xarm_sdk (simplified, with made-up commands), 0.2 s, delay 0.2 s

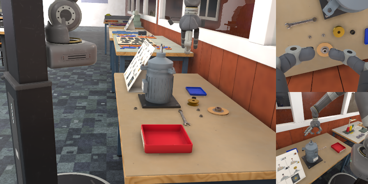R 597 -148 290, 1 0 -100, 75 66 1, 24, tips 0 -25 158, 30 125 157, 0 22 160, -30 124 157. Base. Camera -317 -1035 488, 55 77 -31, 82 -57 4
arm.set_servo_cartesian([597.2, -148.1, 290.5, 179.4, 0.3, 131.7])
arm.set_gripper_position(135)
arm.move_thumb(0.0, -25.2, 158.1)
arm.move_index(30.3, 124.9, 156.8)
arm.move_middle(0.0, 22.4, 160.5)
arm.move_ring(-30.3, 124.5, 157.0)
base.move(0.0, 0.0, 0.0)

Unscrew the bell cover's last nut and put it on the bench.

arm.set_servo_cartesian([537.5, -78.6, 314.1, 179.8, 0.0, 139.3])
arm.move_thumb(0.0, -25.0, 158.1)
arm.move_index(30.3, 125.0, 157.2)
arm.move_middle(0.0, 22.5, 160.4)
arm.move_ring(-30.3, 124.6, 156.9)
